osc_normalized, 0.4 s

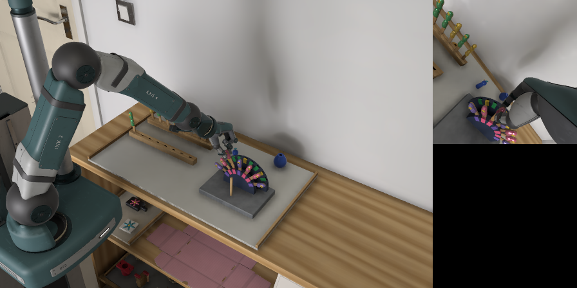R 236 539 147, 25 9 -96, 4 99 10, 1, tips 15 35 125, 16 58 126, 6 44 73. Base. Camera 873 -405 1075, -46 64 -62, 81 58 0

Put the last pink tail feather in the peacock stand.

[0.011, 0.012, -0.026, -0.002, -0.004, -0.004, 1.00, 0.000, 0.000, 0.000, 0.000, 0.000, 0.000, 0.000, 0.000, 0.000, 0.000, 0.000, 0.000]
